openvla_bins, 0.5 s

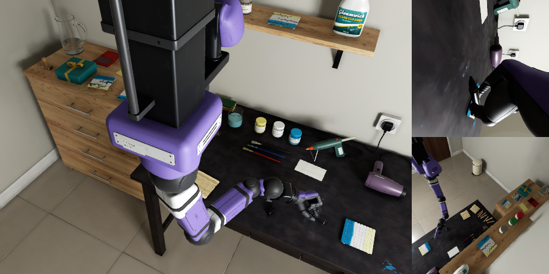R 420 299 1271, 54 84 8, 69 -49 53, 1, tips 15 28 121, 17 54 120, 7 33 75, -8 29 68, -17 31 60. Base. Camera 1143, 1 -72 -69

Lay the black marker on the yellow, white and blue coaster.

211 149 105 128 132 133 0 128 128 128 128 128 128 128 128 128 128 128 129 128 128 128 128 128 128
